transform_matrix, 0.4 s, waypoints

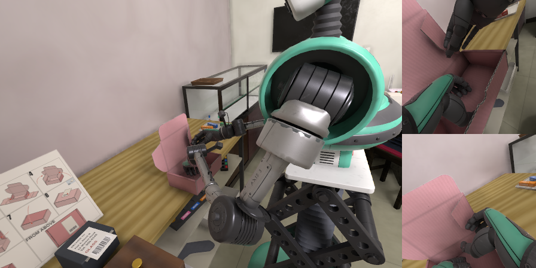R 491 -73 127, 54 69 -48, 79 -62 0, 31, tips 14 23 125, 21 68 125, 4 71 125, -13 71 122, -27 73 110. L 438 5 18, -4 -10 -99, -80 59 -2, 47, tips 15 -16 124, 21 -78 125, 4 -78 125, -13 -78 122, -27 -80 109. Base. Camera 12 623 563, 49 -77 -41, -86 -49 -10
right matrix: 0.294 0.787 0.542 0.491 0.374 -0.617 0.693 -0.073 0.879 -0.001 -0.476 0.127; gripper: 0.031; thumb: 0.014 0.023 0.125; index: 0.021 0.068 0.125; middle: 0.004 0.071 0.125; ring: -0.013 0.071 0.122; little: -0.027 0.073 0.110
left matrix: -0.594 -0.804 -0.043 0.438 -0.798 0.595 -0.098 0.005 0.104 -0.024 -0.994 0.018; gripper: 0.047; thumb: 0.015 -0.016 0.124; index: 0.021 -0.078 0.125; middle: 0.004 -0.078 0.125; ring: -0.013 -0.078 0.122; little: -0.027 -0.080 0.109
base: 0.000 0.000 0.000

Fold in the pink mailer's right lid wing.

right matrix: 0.293 0.784 0.547 0.518 0.368 -0.620 0.693 -0.069 0.882 -0.002 -0.470 0.126; gripper: 0.032; thumb: 0.015 0.023 0.125; index: 0.021 0.070 0.126; little: -0.027 0.072 0.110
left matrix: -0.595 -0.802 -0.056 0.436 -0.796 0.598 -0.095 0.006 0.110 -0.012 -0.994 0.008; gripper: 0.044; thumb: 0.017 -0.021 0.124; index: 0.021 -0.079 0.126; middle: 0.004 -0.081 0.127
